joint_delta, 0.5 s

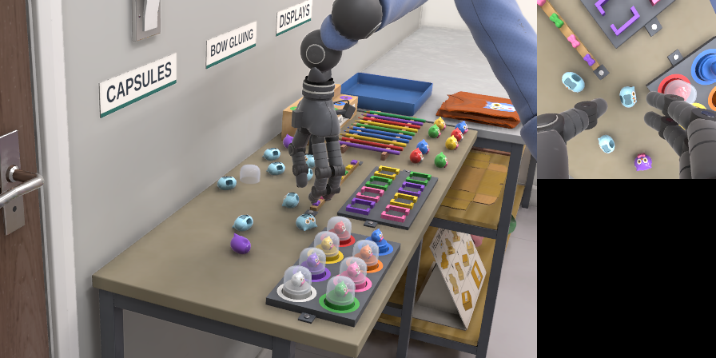R joints 20 135 -16 121 -72 40 43, 415 -639 870, 1 1 -100, 33 94 1, 51, tips 0 -38 177, 15 36 178, -15 36 178. Torso joints 296. Base. Camera 1520 265 1452, -68 -63 -37, -69 72 5

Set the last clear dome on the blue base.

R530512377402482487330501t500500500i500500500m500500500 B500500500
